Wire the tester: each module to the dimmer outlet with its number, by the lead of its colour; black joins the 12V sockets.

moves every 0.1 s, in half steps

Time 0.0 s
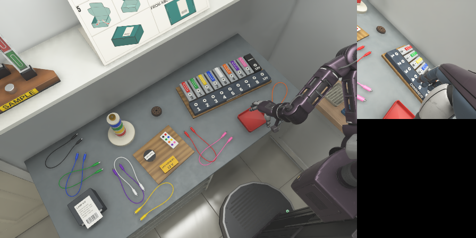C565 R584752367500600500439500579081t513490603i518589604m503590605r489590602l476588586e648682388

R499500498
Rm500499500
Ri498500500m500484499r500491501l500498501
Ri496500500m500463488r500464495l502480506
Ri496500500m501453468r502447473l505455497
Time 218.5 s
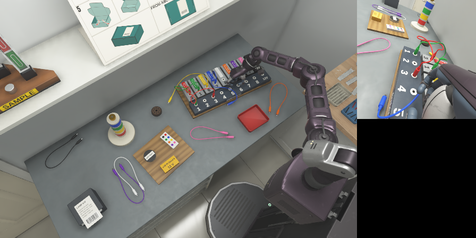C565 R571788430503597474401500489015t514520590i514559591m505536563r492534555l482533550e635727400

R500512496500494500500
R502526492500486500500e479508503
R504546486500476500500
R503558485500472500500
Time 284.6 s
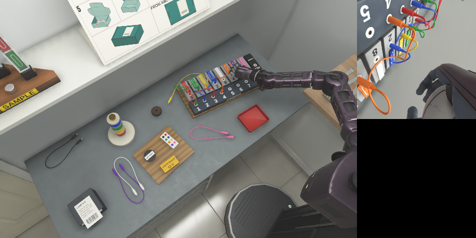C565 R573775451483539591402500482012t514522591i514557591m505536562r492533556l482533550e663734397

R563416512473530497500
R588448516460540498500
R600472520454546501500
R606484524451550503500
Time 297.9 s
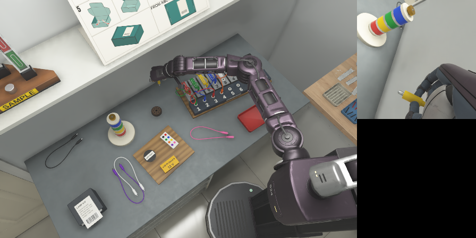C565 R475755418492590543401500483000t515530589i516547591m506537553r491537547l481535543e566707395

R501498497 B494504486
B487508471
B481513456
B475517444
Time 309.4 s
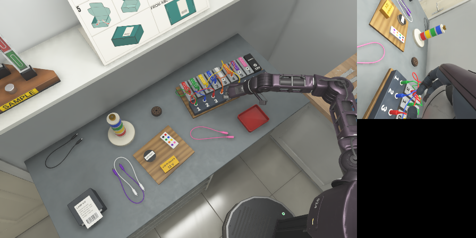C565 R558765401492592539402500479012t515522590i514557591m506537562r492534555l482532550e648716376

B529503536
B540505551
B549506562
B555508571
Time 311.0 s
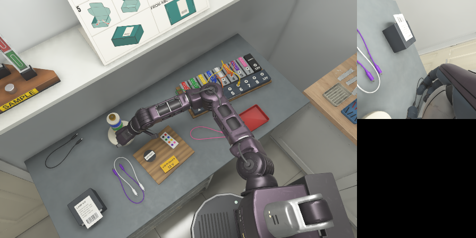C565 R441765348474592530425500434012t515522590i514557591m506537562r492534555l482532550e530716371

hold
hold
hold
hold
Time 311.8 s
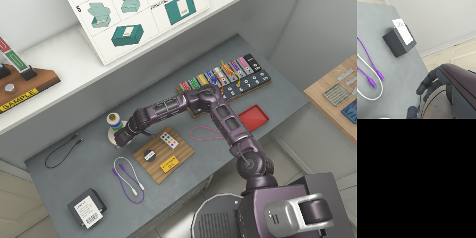C565 R440765344481596522424500435012t515522590i514557591m506537562r492534555l482532550e527717370

R496534382452506461500
R498560369454506462500
R500592377459506466500
R501614395461506469500
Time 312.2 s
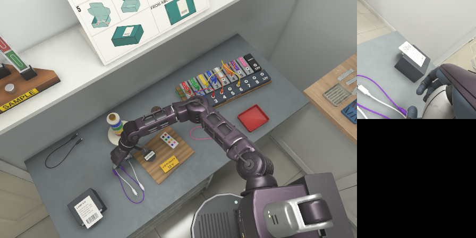C565 R440775321506600493422500437012t515522590i514557591m506537562r492534555l482532550e517726361

R501634423466506474500
R499638447471504478500
R501614469479504484500
R503580485486502492500
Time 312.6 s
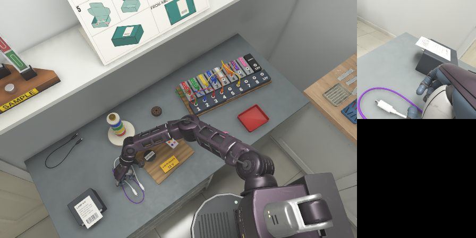C565 R440800309521594473420500440012t515522590i514557591m506537562r492534555l482532550e511741348

R501540495494502497500
hold
R502500499
hold
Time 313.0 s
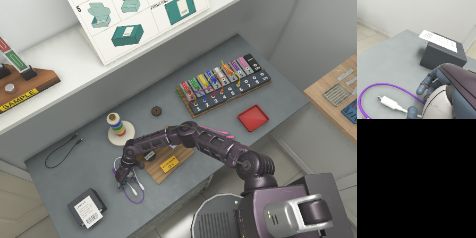C565 R440805308522593470420500440012t515522590i514557591m506537562r492534555l482532550e510744344

hold
hold
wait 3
R510512485e501500502
R517526469
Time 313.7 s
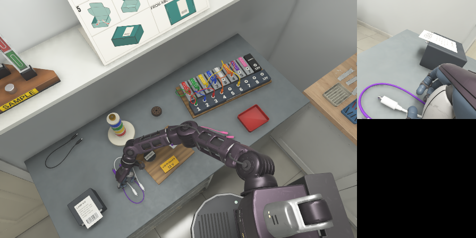C565 R440805308522593470420500440012t515522590i514557591m506537562r492534555l482532550e510744345

R522542459
R522548459
R516542472
R508532486
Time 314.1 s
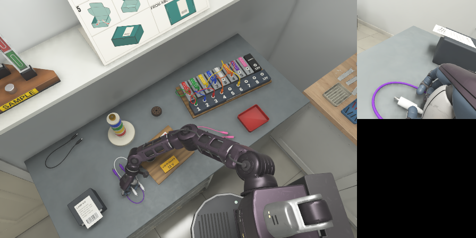C565 R444814301522593470420500440012t515522590i514557591m506537562r492534555l482532550e511748342

R502516496
hold
hold
hold
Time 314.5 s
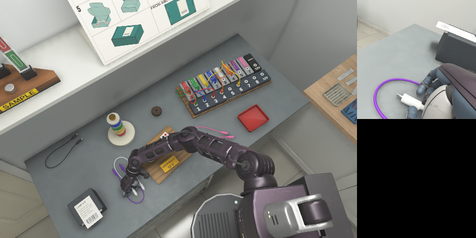C565 R444816300522593470420500440012t515522590i514557591m506537562r492534555l482532550e511749341

Rt500505500i500496500
hold
Ri500496500
Ri501496500
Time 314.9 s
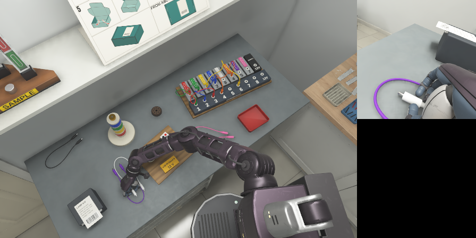C565 R444816300522593470420500440006t515527590i515553591m506537562r492534555l482532550e511749341

Ri501496500
Rt500496500i501496500
Ri500496500
Ri500495500
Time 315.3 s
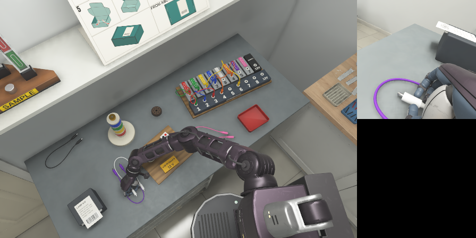C565 R444816300522593470420500440006t515525590i516548591m506537562r492534555l482532550e511749341

Ri500496500
Ri501495500
Rt500502499i500499499
Rt500505499i500498498m500500498r500500498l501501499
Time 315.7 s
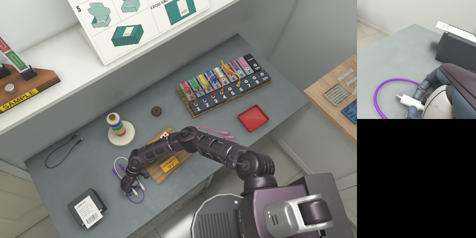C565 R444816300522593470420500440005t515523590i516545592m506537562r492534555l482532550e511749341

Rt501508497i501496496m500500497l501500498
Rr500500497l501500498
Rt500506498i501493497m500500497l501500498
Rr500500498l501500498
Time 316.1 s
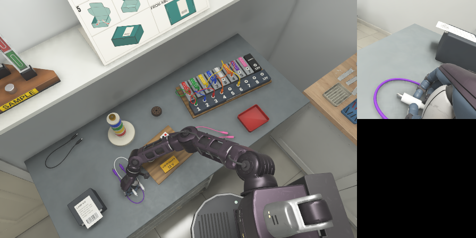C565 R444816300522593470420500440003t515526590i516546591m506537559r492534553l483533548e511749341

R501496497m500500497r500500498l500500498
R502492499r500500498l500500498
R502488499
R502484499m500500498r500500498l500501498
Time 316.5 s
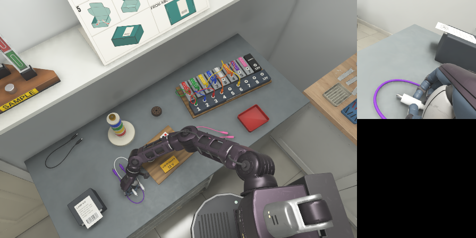C565 R444815300522593470420500440003t514526590i516545592m506537556r492534550l482533545e511748341

R501486497
hold
Rt501506497m500500498r500501498l500501499
R502498499
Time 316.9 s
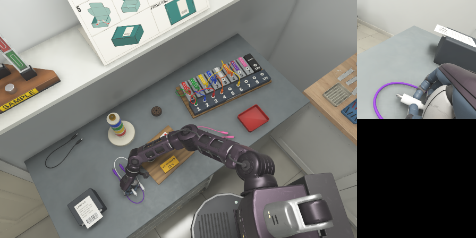C565 R444813300522593470420500440003t514526590i516545592m506537554r492534549l482534544e511748342

hold
R502496499t501508496i502491494r499501500
R503482498505502504500t502516491i504484488m500500501l500500501
R502460496511504507500t503524484i506478480
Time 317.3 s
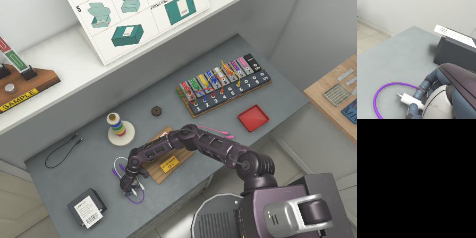C565 R444812300522593471420500441002t515526590i516545592m506537553r491535548l482535543e511747343

R504424495522508515500m500501500
R508392493533510520500t503525484i506477480r500501499l500501499
R511366491538512526500i506477479
R513356490542514529500
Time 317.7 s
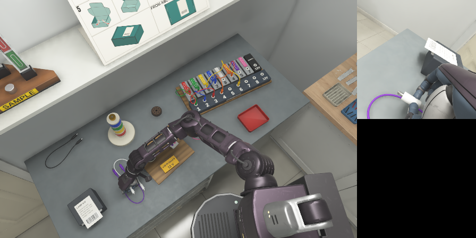C565 R444795300509599488416501445002t515528590i516545592m506538553r491536547l481535543e514735354

R512350488544516528500
R512350488546516527500
R512352488546516524500e469448495
R515358489546514524500e456430484
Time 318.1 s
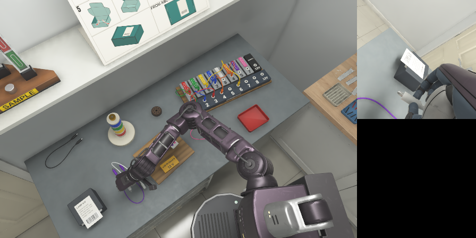C565 R446767300491598517411500454002t515528590i516545592m506538553r491536547l481536543e511725357

R512380488541512518500e453410483
R512404488533508513500e457378481
R510422489527508510500
R510422494527508510500e476336467
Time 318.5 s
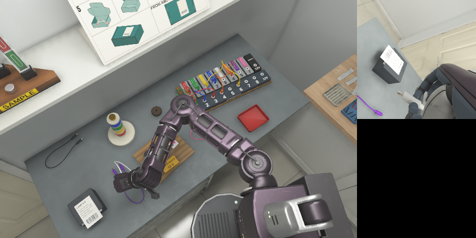C565 R448748299483590539408500460002t515528590i516545592m506538553r491536547l481536543e503705354

R514414492529508511500e487316445
R515400494535510512500e501306426
R517388493540512514500e517312407
R518374492544514516500e538320390
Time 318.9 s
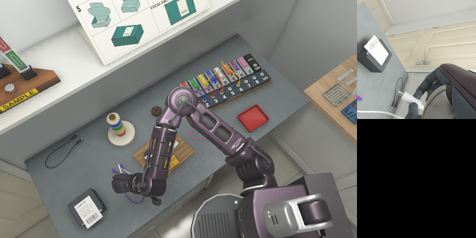C565 R450730298479579558406500466002t515528590i516545592m506538553r491536547l481536543e502671341

R516368491547508517500e556336386
R509378488542498517500e567370401
R493402483536480514500e557418439
R468432477528462512500e531468486
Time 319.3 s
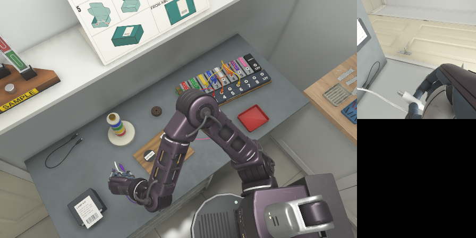C565 R451710298473560575406499467002t515528590i516545592m506538553r491536547l481536543e513646323

R442458472522448510500e502510524
R423480466518442510500e475544549
R420494466516440512500e461568564
R431502469514442513500e461580572
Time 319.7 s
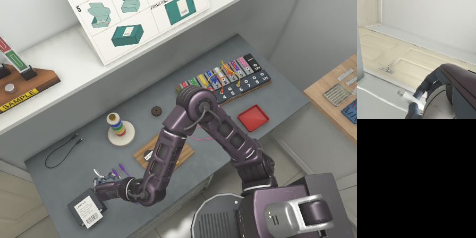C565 R437701292442546568424500435002t515528590i516545592m506538553r491536547l481536543e511651330

R449506476512450512500e471576566
R471508487506462510500e485560553
R489504493504478507500e495538535
R498502497e499518519
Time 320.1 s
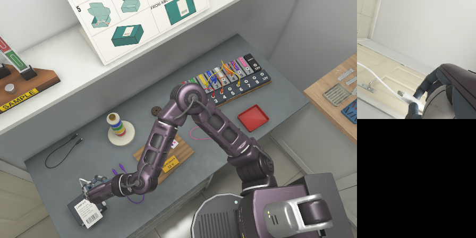C565 R429702289424538553443500418002t515528590i516545592m506538553r491536547l481536543e507662339

R501500495501496502500
hold
hold
hold
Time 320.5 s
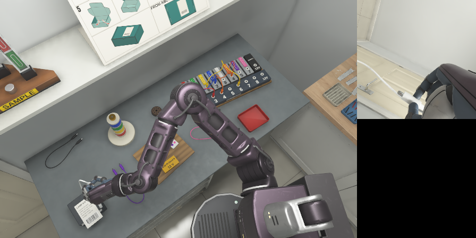C565 R429703288423538552444500417002t515528590i516545592m506538553r491536547l481536543e507663340

hold
Ri506476477m500500499
hold
B498499497
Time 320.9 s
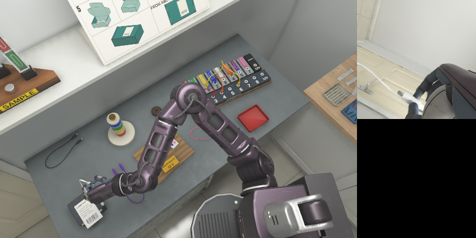C565 R429703288423538552444500417002t515528590i516545592m506538553r491536547l481536543e507663340

B494498490
R504498500 B487495478
B479492466
B471490454
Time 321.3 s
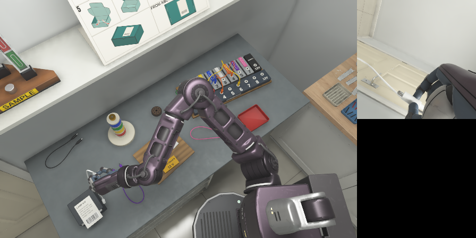C565 R434703298426538556440501420002t515528590i516545592m506538552r491536547l481536543e516663347

B465488444
B460487435
B456485428
B452485422
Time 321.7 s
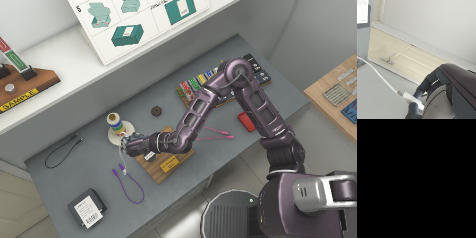C565 R459703330437538568427500432002t515528590i516545592m506538552r491536547l481536543e547663363

B450484418
B449484417
B449484417
B449484418
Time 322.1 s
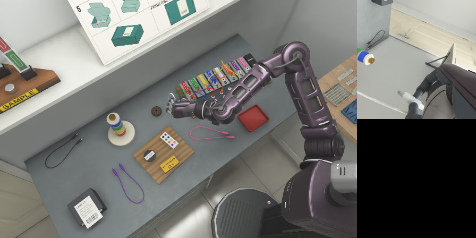C565 R499703364454538581413500451002t515528590i516545592m506538552r491536547l481536543e591663375

B451484422
B455485428
B460487434
B466489443
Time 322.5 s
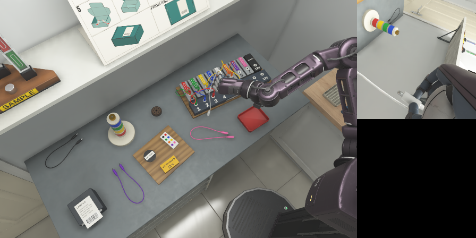C565 R541702385472538588405500470002t515528590i516545592m506538552r491536547l481536543e633663377

B472490453
B479492465
B486495477
B493498489
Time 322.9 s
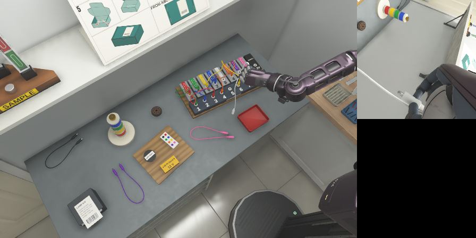C565 R563702393482537591402500480002t515528590i516545592m506538552r491536547l481536543e654663375

hold
hold
hold
hold
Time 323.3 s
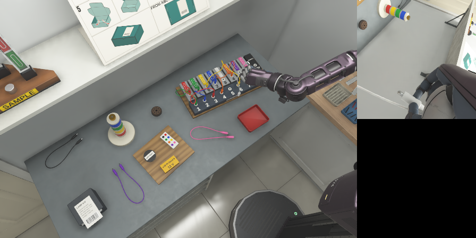C565 R563703393482538591402500481002t515528590i516545592m506538552r491536547l481536543e655663375

hold
hold
hold
hold
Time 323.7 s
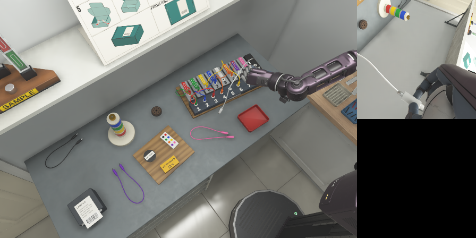C565 R564702393482538591402500481002t515528590i516545592m506538552r491536547l481536543e655663375

hold
hold
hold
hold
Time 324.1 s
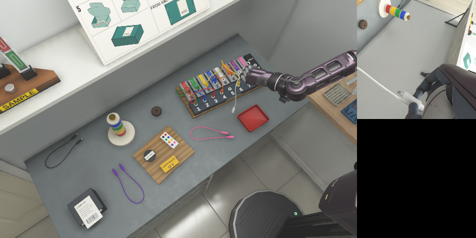C565 R564703393482538591402500481002t515528590i516545592m506538552r491536547l481536543e655663375

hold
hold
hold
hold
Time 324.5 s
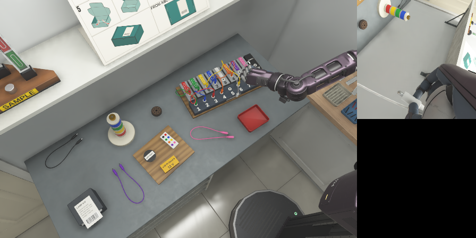C565 R564703393482538591402500481002t515528590i516545592m506538552r491536547l481536543e655663375

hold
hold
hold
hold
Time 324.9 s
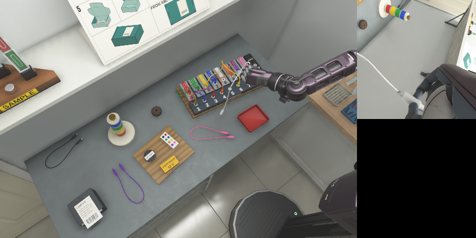C565 R564703393482538591402500481002t515528590i516545592m506538552r491536547l481536543e655663375

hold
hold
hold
Rt502524484i506476476
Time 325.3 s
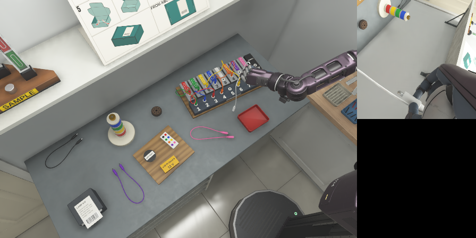C565 R564703393482538591402500481002t515528590i516545592m506538552r491536547l481536543e655663375

hold
hold
hold
hold
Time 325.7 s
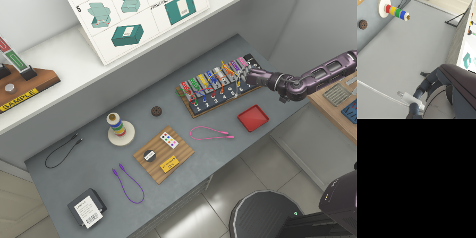C565 R564703393482538591402500481002t514528590i516545592m506538552r491536547l481536543e655663375

hold
hold
hold
hold
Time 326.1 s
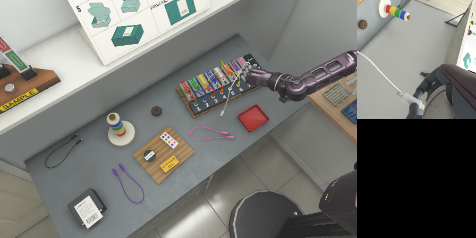C565 R564703393482538591402500481002t514528590i516545592m506538552r491536547l481536543e655663375

hold
hold
hold
hold
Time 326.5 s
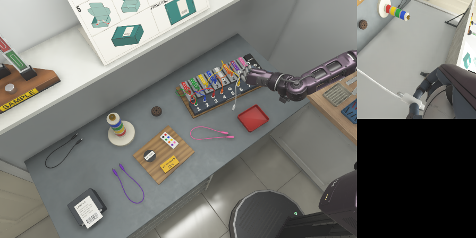C565 R564703393482538591402500481002t514528590i516545592m506538552r491536547l481536543e655663375

hold
hold
hold
hold
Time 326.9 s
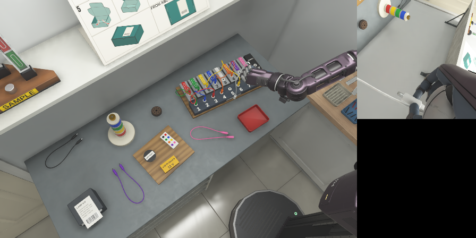C565 R564703393482538591402500481002t514528590i516545592m506538552r491536547l481536543e655663375

hold
hold
R497514495e496518509
R495534491e488536519
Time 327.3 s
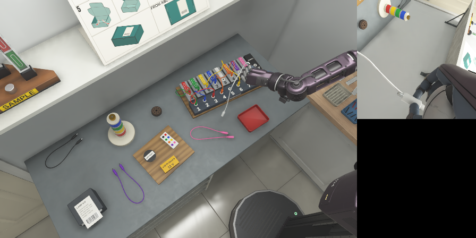C565 R564703393482537591402500481002t514528590i516545592m506538552r491536547l481536543e655664375

R487570486
R481598483
R468614477
R455612471e421562504
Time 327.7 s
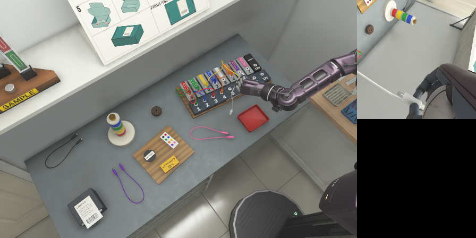C565 R560719391482538591402500481002t514528590i516545592m506538552r491536547l481536543e647674379

R431594466e405554488
R410576460e394548474
R391562457e386548460
R385556454t504524485e389548449
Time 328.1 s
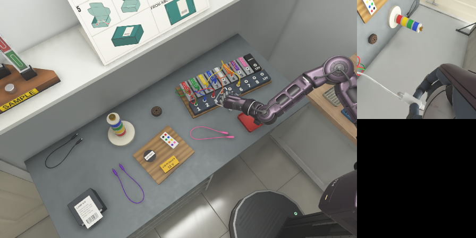C565 R545735385483537591402500481002t514528590i516545592m506538552r491536547l481536543e628684375

R386552455e398556444
R394546458e417570449
R419534469e444570463
R446522478e468558477
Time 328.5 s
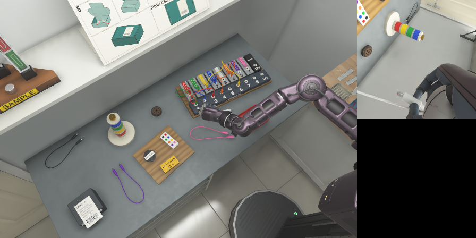C565 R525745377483538591402501481002t514528590i516545592m506538552r491536547l481536543e611696366

R473510490e487534489
Re495514496
hold
hold
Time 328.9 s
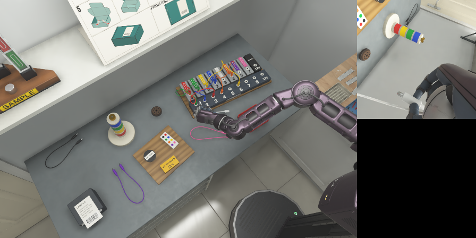C565 R522746376482538591402500481002t514528590i516545592m506538552r491536547l481536543e609701364

hold
hold
hold
hold
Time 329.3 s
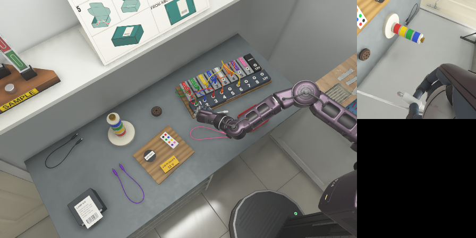C565 R522746376482538591402500481002t514528590i516545592m506538552r491536547l481536543e609701364

hold
hold
hold
hold
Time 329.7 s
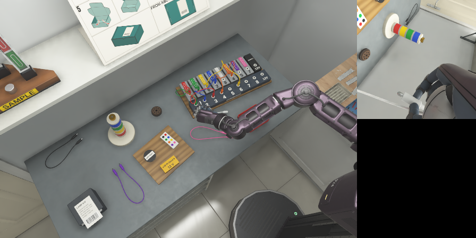C565 R522746377482538591402500481002t514528590i516545592m506538552r491536547l481536543e609701364

R511496507500502500500
R527494522500508500500
R553492548500512500500
R577492568500516500500
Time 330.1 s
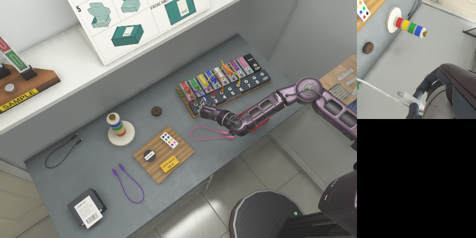C565 R528745382487538592401500486002t514528590i516545592m506538552r491536547l481536543e612700367

R594498586500516500500e572488555
R603504593500516500500e583488556
R605512596500516500500e589498552
R604518595502516499500e590508547
